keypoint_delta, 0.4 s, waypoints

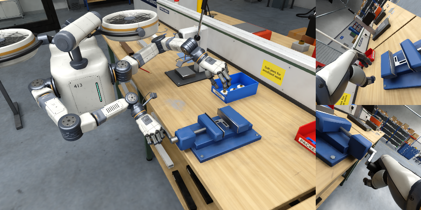R -29 687 668, 28 95 -17, 52 -30 -80, 0, tips 14 33 124, 19 32 76, 5 34 78, -10 36 102, -21 39 95. L 242 514 818, 40 91 -12, -58 35 74, 35, tips 15 -22 125, 24 -72 125, 7 -72 125, -10 -40 66, -22 -39 60. Camera 1605, -4 59 81, 100 6 0

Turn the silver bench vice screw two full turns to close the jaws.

R519433454501500498501500498t500502500i501499499m501501499r500499500l501500499 L500500500497501504502498497t500500500m500500500r500500500l500500500
